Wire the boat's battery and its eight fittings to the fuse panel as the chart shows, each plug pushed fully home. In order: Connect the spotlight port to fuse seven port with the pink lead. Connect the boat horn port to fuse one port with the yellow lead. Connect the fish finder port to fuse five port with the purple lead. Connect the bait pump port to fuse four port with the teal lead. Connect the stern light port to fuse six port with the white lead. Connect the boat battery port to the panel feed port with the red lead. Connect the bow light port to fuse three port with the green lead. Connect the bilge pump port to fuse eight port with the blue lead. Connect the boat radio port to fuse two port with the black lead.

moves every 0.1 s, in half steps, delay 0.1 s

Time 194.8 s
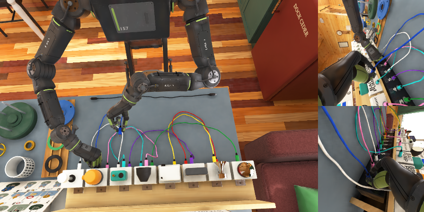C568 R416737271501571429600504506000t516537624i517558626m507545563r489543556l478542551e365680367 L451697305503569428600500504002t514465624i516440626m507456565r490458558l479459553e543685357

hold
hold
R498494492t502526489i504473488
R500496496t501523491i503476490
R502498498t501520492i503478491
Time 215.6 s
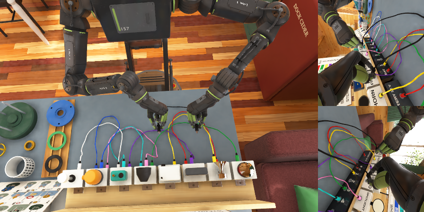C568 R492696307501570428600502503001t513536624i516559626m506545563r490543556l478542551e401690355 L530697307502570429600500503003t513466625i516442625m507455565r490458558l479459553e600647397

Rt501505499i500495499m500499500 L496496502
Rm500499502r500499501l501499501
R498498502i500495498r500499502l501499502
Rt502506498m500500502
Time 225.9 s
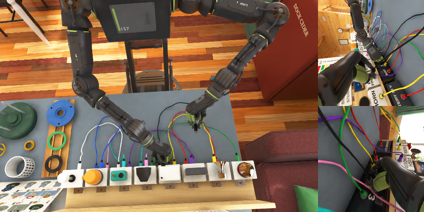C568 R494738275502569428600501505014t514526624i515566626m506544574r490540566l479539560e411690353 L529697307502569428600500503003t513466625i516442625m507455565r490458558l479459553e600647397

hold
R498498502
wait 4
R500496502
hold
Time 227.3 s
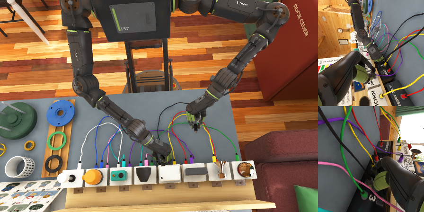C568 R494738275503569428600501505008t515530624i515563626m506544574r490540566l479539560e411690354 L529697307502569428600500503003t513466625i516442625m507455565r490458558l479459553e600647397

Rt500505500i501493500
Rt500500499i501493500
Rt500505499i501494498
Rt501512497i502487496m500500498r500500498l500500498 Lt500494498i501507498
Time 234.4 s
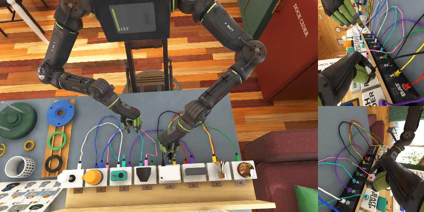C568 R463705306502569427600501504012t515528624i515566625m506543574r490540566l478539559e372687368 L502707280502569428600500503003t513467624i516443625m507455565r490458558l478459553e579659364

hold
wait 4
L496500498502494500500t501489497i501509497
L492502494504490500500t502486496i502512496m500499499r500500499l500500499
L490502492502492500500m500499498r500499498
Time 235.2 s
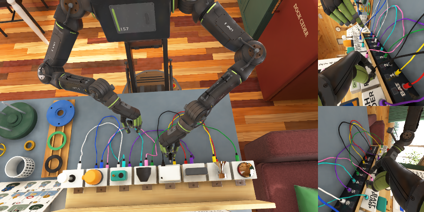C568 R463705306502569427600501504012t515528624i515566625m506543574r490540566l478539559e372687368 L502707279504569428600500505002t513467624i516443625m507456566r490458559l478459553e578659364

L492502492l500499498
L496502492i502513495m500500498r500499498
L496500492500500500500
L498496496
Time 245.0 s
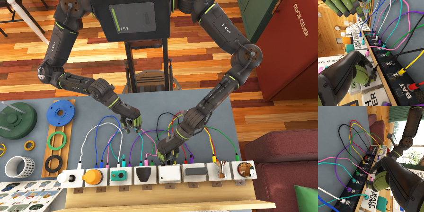C568 R463705306502569427600501504012t515528624i515566625m506543574r490540566l478539559e372687368 L500707273503570429600500504013t515473624i515434625m506456571r490460562l478460556e574658360

Lm500500502r500500502l501501503
Lm500500502r500500502
L500496506r500500502
L500494510r500500502
L499490516
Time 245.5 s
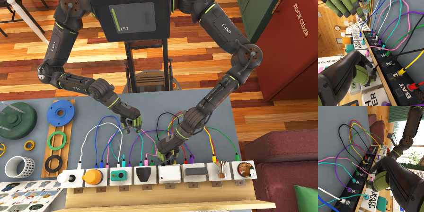C568 R463705305502569427600501504012t515528624i515566625m506543574r490540566l478539559e372687368 L500707274503570429600500504013t515473624i515434625m506457574r490460565l479461560e574658360

R498498504 L501484522
R496498504 L501478536
R494498506 L502472548
R492496508 L506468562
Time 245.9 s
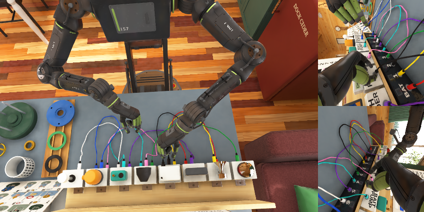C568 R462705306502569427600501504012t515528624i515566625m506543574r490540566l478539559e371687368 L500704280503570429600500504013t515473624i515434625m506457574r490460566l479461560e577657362

R488496510 L510464570
R484496511 L516468575
R482496513 L522474575
R481496515 L534486569
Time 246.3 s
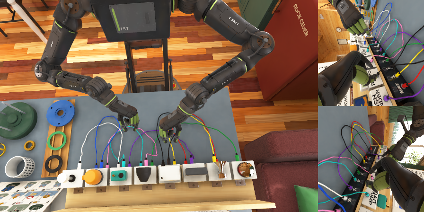C568 R460705308502568427600501504012t515528624i515566625m506543574r490540566l478539559e369686370 L503697295503570429600500504013t515473624i515434625m506457574r490460566l479461560e586655371

R477496515 L546498564
R473496517 L556510558502500502500
R471496519 L562518552
R473496517 L559520544
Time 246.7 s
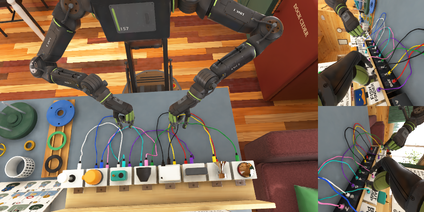C568 R454704311502569427600501504012t515528624i515566625m506543574r490540566l478539559e364684374 L514698308502571429600501504013t515473624i515434625m506457574r490460566l479461560e595652385

R480496513 L549518538
R486498510 L533512527
R488498508 L521506517
L510502508
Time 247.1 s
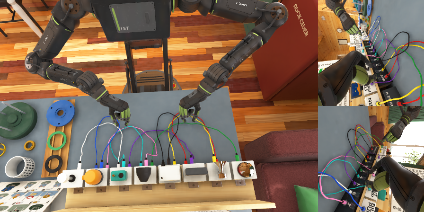C568 R451704313502569427600501504012t515528624i515566625m506543574r490540566l478539559e359682377 L524701315502571429600501504013t515473624i515434625m506457574r490460566l479461560e600649398

hold
hold
hold
hold
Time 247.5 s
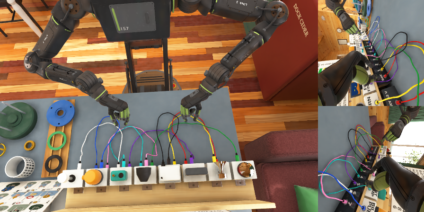C568 R450704314502569427600501504012t515528624i515566625m506543574r490540566l478539559e358681378 L525702316502571430600501504013t515473624i515434625m506457574r490460566l479461560e601648399

hold
hold
hold
hold
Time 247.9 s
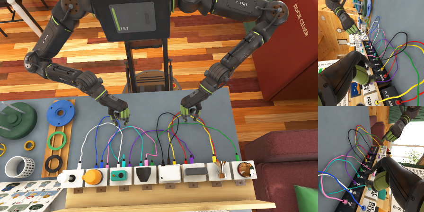C568 R450704314502569427600501504012t515528624i515566625m506543574r490540566l478539559e358681378 L525702316502571430600501504013t515473624i515434625m506457574r490460566l479461560e601648399

done
